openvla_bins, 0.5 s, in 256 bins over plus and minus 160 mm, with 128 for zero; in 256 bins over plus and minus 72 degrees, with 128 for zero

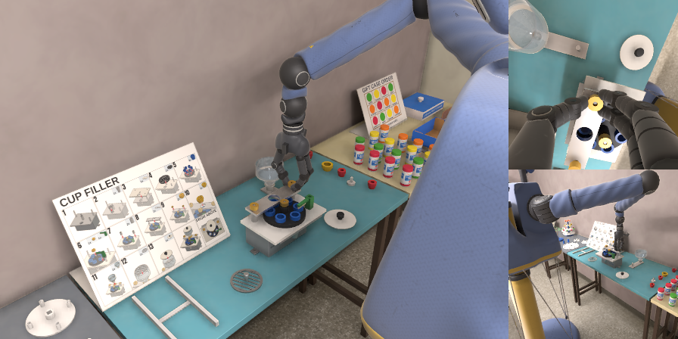R 117 37 1461, 2 86 52, 82 28 -49, 14, tips 0 -18 177, 15 18 178, -15 18 177. Base. Camera 961, -1 -86 -52

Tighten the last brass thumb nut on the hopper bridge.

130 128 129 129 207 175 0 128 128 128 128 128 128 128 128 128 128 128 128
